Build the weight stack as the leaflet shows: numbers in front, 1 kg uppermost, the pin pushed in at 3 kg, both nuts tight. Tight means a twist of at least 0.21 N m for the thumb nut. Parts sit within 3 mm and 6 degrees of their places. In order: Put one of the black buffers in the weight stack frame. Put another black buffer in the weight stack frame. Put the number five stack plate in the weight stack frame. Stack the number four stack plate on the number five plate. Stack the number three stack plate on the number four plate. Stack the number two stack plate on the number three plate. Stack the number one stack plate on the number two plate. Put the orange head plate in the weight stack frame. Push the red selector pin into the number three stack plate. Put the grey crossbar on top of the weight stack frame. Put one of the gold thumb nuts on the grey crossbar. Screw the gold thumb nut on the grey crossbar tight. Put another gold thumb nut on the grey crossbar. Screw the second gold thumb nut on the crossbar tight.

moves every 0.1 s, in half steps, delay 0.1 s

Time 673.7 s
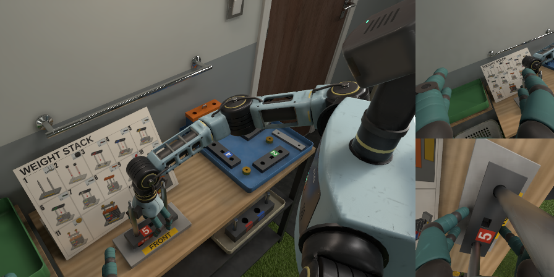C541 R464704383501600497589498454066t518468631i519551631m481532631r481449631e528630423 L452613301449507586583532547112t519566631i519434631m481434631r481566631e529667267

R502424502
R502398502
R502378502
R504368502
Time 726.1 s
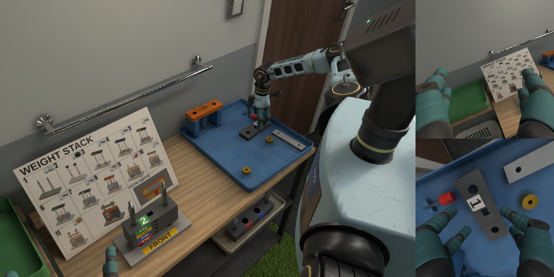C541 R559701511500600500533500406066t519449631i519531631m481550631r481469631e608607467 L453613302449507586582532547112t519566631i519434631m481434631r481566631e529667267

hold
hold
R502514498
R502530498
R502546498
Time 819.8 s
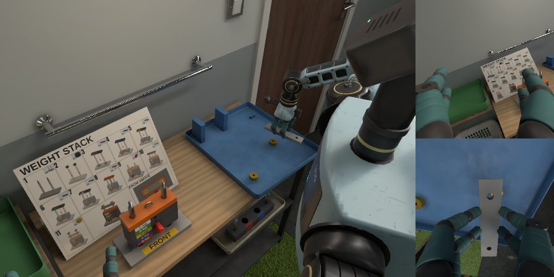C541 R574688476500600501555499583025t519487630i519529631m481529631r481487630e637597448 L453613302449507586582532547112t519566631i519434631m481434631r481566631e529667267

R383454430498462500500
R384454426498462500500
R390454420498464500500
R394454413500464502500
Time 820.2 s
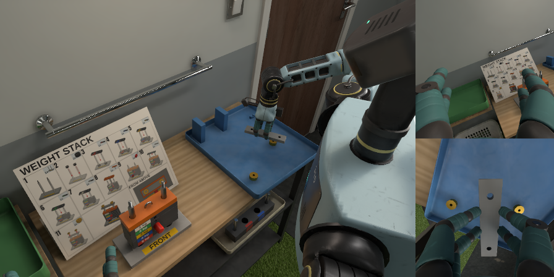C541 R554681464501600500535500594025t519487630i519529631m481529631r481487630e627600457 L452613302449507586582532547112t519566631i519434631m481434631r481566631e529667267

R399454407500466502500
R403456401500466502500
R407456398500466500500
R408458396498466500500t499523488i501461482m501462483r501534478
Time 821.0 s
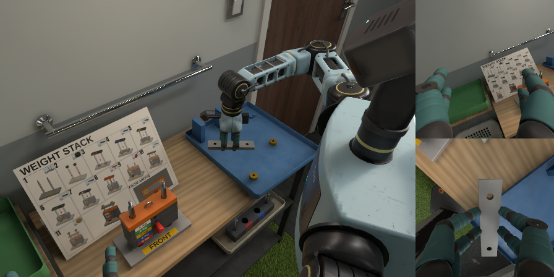C541 R521667431501600500495500600025t518487630i519529631m481529631r481487630e589608470 L452613302449507585582532547112t519566631i519434631m481434631r481566631e529667267

R410458396500466502500e354498470
R410458396500466500500e357492458
R410456396500466500500
R410458396498466502500
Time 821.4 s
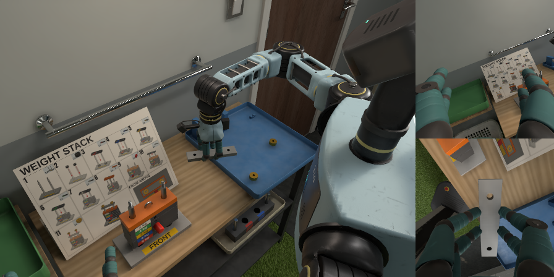C541 R505660414501600501475500597025t518487630i519529631m481529631r481487630e564608466 L452613302449507585582532547112t519566631i519434631m481434631r481566631e529667267

R408464396498466502500
R406472396498466502500
R403484399500464502500
R401496401500464502500
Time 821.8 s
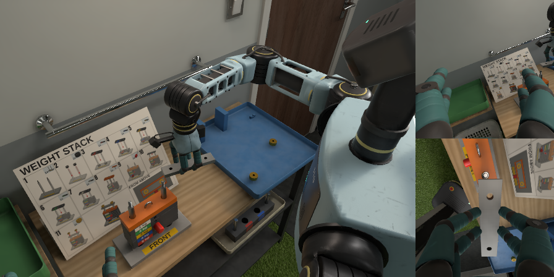C541 R489655396501600500456500590025t518487630i519529631m481529631r481487630e543606453 L452613301449507585582532547112t519566631i519434631m481434631r481566631e529667267

R403508409498466502500
R412516418498468504500
R429516439498474504500
R451514457500482504500
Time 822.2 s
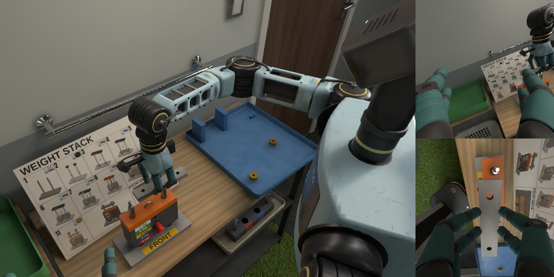C541 R472656380502600500439501579025t518487630i519529631m481529631r481487630e528606435 L452613301449507585582532547112t519566631i519434631m481434631r481566631e529667267

R475508480
hold
R498498502
hold
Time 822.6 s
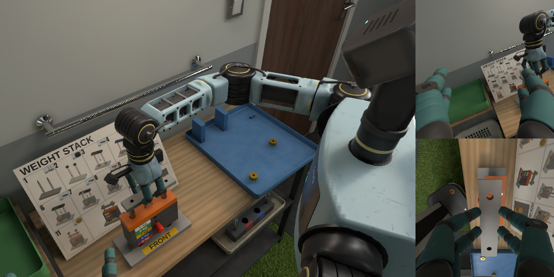C541 R468658375501600501434500576025t518487630i519529631m481529631r481487630e524607427 L452613301449507586583532547112t519566631i519434631m481434631r481566631e529667267

hold
hold
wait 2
R506496506
R506496506500498500500
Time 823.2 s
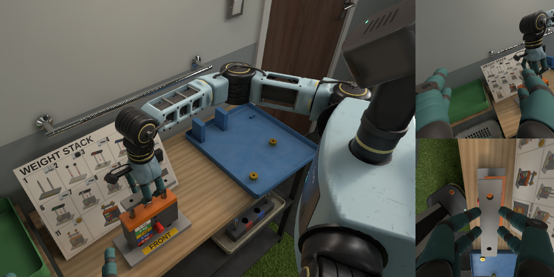C541 R467658376500600500435500576025t518487630i519529631m481529631r481487630e524607427 L452613301449507586583532547112t519566631i519434631m481434631r481566631e529667267

hold
hold
hold
R493498511
R483502521502502502500m501461482
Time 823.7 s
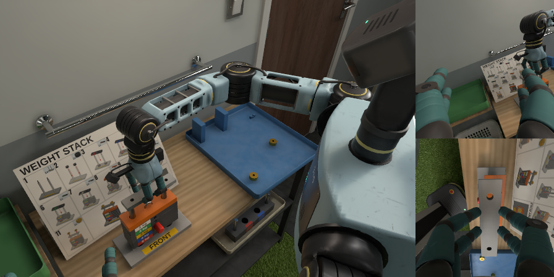C541 R468658376500600500434500575025t518487630i519529631m481529631r481487630e524607428 L452613301449507586583532547112t519566631i519434631m481434631r481566631e529667267

R484508523
R489510517
R497508508
hold
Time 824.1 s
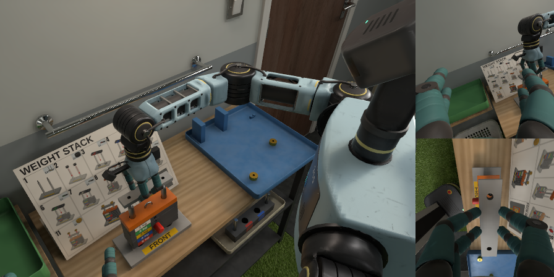C541 R465660379500600501435499576025t518487630i519529631m481529631r481487630e524607428 L452613301449507586583532547112t519566631i519434631m481434631r481566631e529667267

hold
hold
R504500502
R504504502
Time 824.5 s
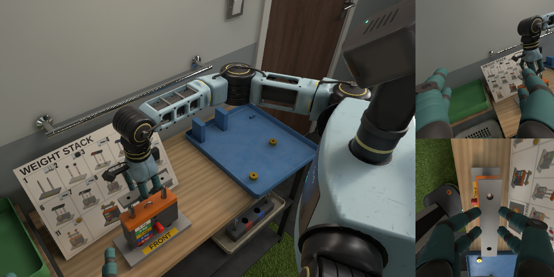C541 R464660379500600501435499576025t518487630i519529631m481529631r481487630e524607427 L452613301449507586583532547112t519566631i519434631m481434631r481566631e529667267

R504508502
R502512500
R502516500
R504520500
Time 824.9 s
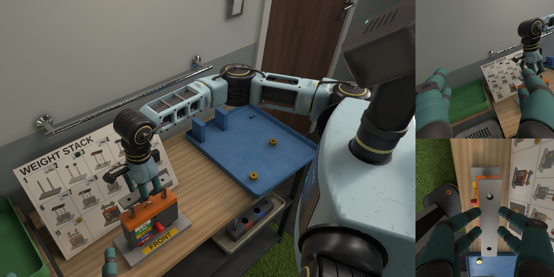C541 R464663379500600501435499576025t518487630i519529631m481529631r481487630e524608428 L452613301449507586583532547112t519566631i519434631m481434631r481566631e529667267

R504520502
R504518502
R502512502
hold
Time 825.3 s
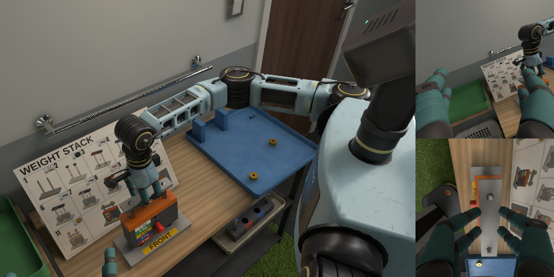C541 R464666380500600501435499576025t518487630i519529631m481529631r481487630e524610427 L452613301449507586583532547112t519566631i519434631m481434631r481566631e529667267

hold
R504502500t500517492i500469488m500470488r500526485
Rt500506498i500489498m500489498r500510497
Rt500499500i500501500m500501500r500499500
Rt500497500i500503500m500503500r500497500
R502502502t500495500i500504500m500504500r500495500
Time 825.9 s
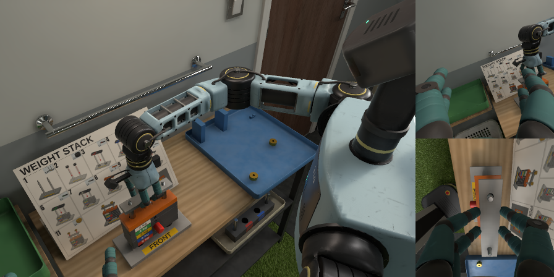C541 R465667379500600501435499576029t518486631i519531631m481531631r481486631e524610427 L452613301449507586582532547112t519566631i519434631m481434631r481566631e529667267

R502500502t500478500i500515500m500515500r500477500
Rt500480500r500480500
Rt501486500i500507500m500507500
Rt501496500i500497500m500497500r500495500
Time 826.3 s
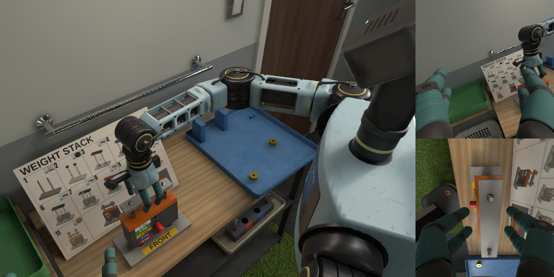C541 R464667379500600501435499576061t518467631i519543631m481543631r481468631e524610427 L452613301449507586583532547112t519566631i519434631m481434631r481566631e529667267

Ri500492500m500492500
Ri500492500m500492500
hold
hold
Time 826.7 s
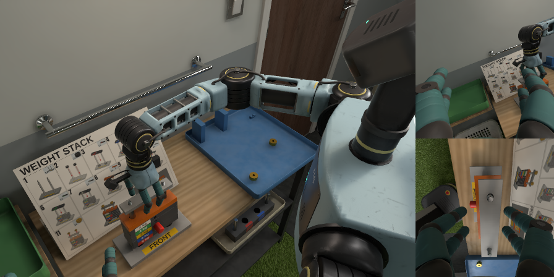C541 R464667379500600501435499576056t519465631i519537631m481537631r481465631e524610427 L452613301449507586583532547112t519566631i519434631m481434631r481566631e529667267

hold
R502482502t500506500i500494500m500494500r500506500
R506462504t500512500i500488500m500488500r500512500
R524450522499502508500t500512500i500488500m500488500r500512500
R547450545497504518500r500508500
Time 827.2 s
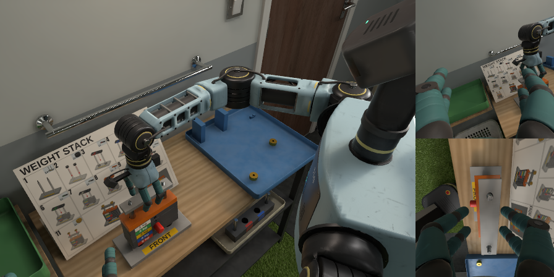C541 R465665380500600501435499576044t519470631i519531631m481531631r481470631e524609428 L452613301449507586583532547112t519566631i519434631m481434631r481566631e529667267

R573468573498506526500t500507498i500488497m500489497r500511497
R591486590498508530500t500504500i500496500m500495500r500504500
R597506599500510526500t500507498i500488496m500488496r500512496
R596518603501512520500t500500501i500501501m500501501r500499501
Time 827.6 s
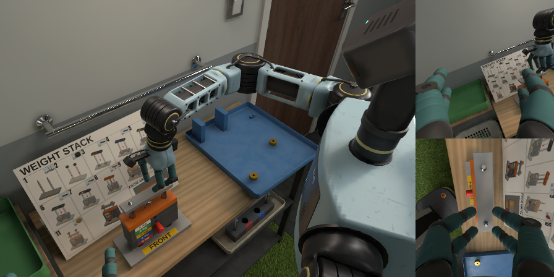C541 R474658389486599500437491578022t519480630i519519630m481519630r481481630e535607445 L452613301449507586583532547112t519566631i519434631m481434631r481566631e529667267

R590528604503512510500m500502501
R586534606506512504500
R582540608508510499500
R580542609508510497500
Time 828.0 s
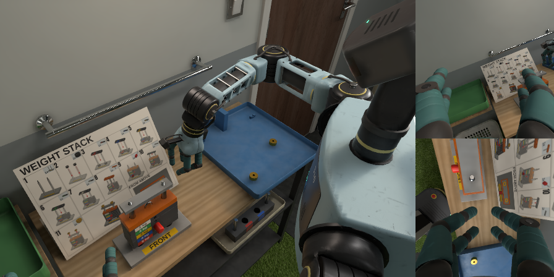C541 R489662407476597503444484581022t519481631i519518631m481518631r481481631e554609461 L452613301449507586583532547112t519566631i519434631m481434631r481566631e529667267

R580542609508512497500
R580542609508512495500
R580540609508512497500
R578540607510512497500
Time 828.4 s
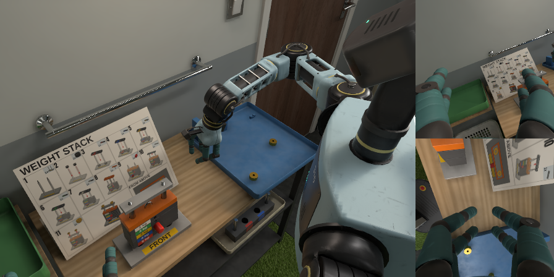C541 R502669426477597508449481584023t519481631i519519631m481519631r481481631e575610468 L452613302449507586583532547112t519566631i519434631m481434631r481566631e529667267

R578540607510512497500
R578540607510510497500
R580540605508510497500
R583540602506510498500
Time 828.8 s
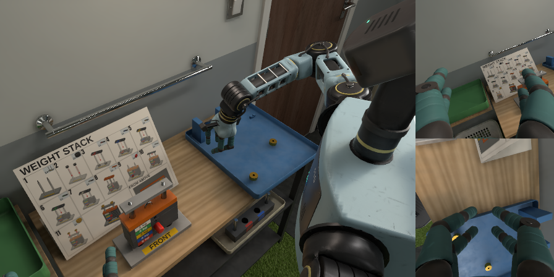C541 R515676445479597514455477586023t519481631i519519631m481519631r481481631e594609469 L453613302449507586583532547112t519566631i519434631m481434631r481566631e529667267

R589540596502512496500
R595540592500512494500
R602540583495512492500e580480470
R610540576491510491500e576482467
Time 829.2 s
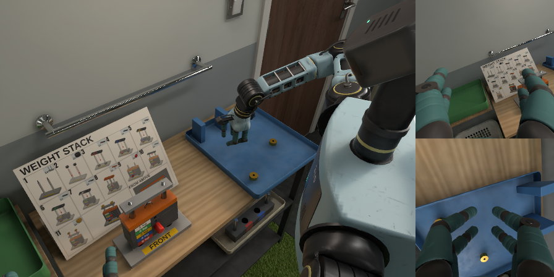C541 R529684462482597517460477589023t519481631i519519631m481519631r481481631e610605466 L453613302449507586583532547112t519566631i519434631m481434631r481566631e529667267

R613538570487510489500e566484467
R615538566485510487500e558486468
R617538562485510487500e542482473
R617540562485510487500e532486478
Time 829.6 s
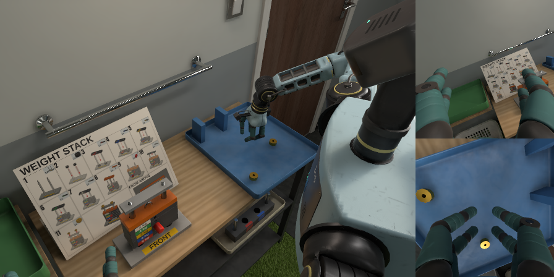C541 R548690475489599512464485592023t519481631i519519631m481519631r481481631e623602460 L453613302449507586582532547112t519566631i519434631m481434631r481566631e529667267

R612536558487510487500e525488482
R602534555487508487500e515496489
R581524542491506491500
R558518530493504492500
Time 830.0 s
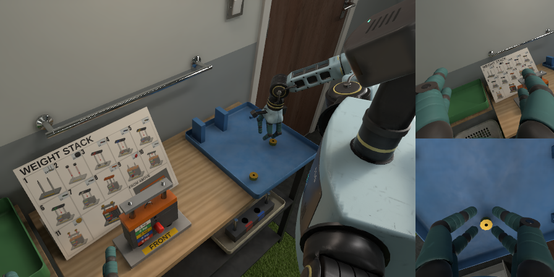C541 R567697485497600503468496595023t519481631i519519631m481519631r481481631e628600457 L453613302449507586583532547112t519566631i519434631m481434631r481566631e529667267

R533508516
hold
hold
hold
